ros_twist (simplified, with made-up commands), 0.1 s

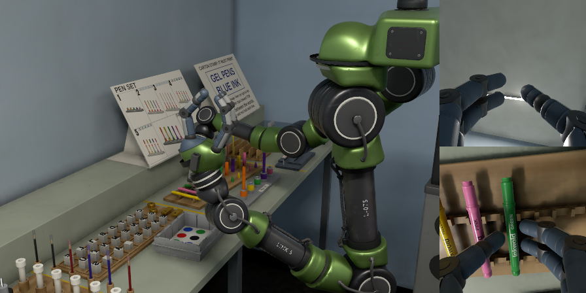R 729 -181 884, 0 0 -100, 4 -100 0, 16, tips 0 -17 146, 12 16 147, -12 16 147. L 277 387 1348, -22 2 98, 95 23 21, 16, tips 0 17 145, 12 -16 146, -12 -16 147. Base. Camera -247 1141 1545, 53 -79 -30, -83 -56 0

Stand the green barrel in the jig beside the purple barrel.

right_twist: {linear: {x: 0.000, y: 0.000, z: 0.000}, angular: {x: 0.00, y: 0.00, z: 0.00}}
right_gripper: {position: 0.014}
right_thumb: {thumb_x: 0.000, thumb_y: 0.025, thumb_z: 0.000}
right_index: {index_x: 0.000, index_y: -0.031, index_z: 0.000}
right_middle: {middle_x: 0.000, middle_y: -0.029, middle_z: 0.000}
left_twist: {linear: {x: 0.000, y: 0.000, z: 0.000}, angular: {x: 0.00, y: 0.00, z: 0.00}}
left_gripper: {position: 0.016}
left_thumb: {thumb_x: 0.000, thumb_y: 0.000, thumb_z: 0.000}
left_index: {index_x: 0.000, index_y: 0.000, index_z: 0.000}
left_middle: {middle_x: 0.000, middle_y: 0.000, middle_z: 0.000}
cmd_vel: {linear: {x: 0.000, y: 0.000}, angular: {z: 0.00}}
